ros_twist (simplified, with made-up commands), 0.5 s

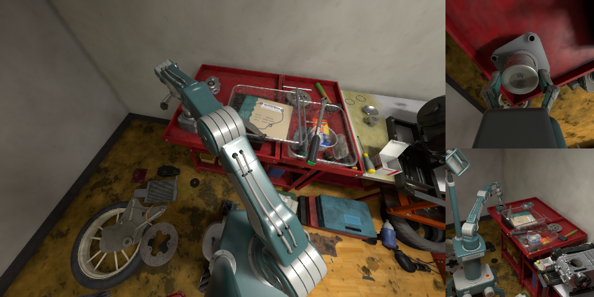R 488 512 961, 24 -11 -97, -39 -92 1, 56. Base. Head 18 58. Camera 7 180 1468, 50 16 -85, 31 -95 0

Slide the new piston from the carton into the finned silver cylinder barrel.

twist: {linear: {x: 0.000, y: 0.000, z: -0.010}, angular: {x: -0.03, y: 0.00, z: 0.01}}
gripper: {position: 0.046}
cmd_vel: {linear: {x: 0.000, y: 0.000}, angular: {z: 0.000}}
head: {pan: 0.00, tilt: 0.00}
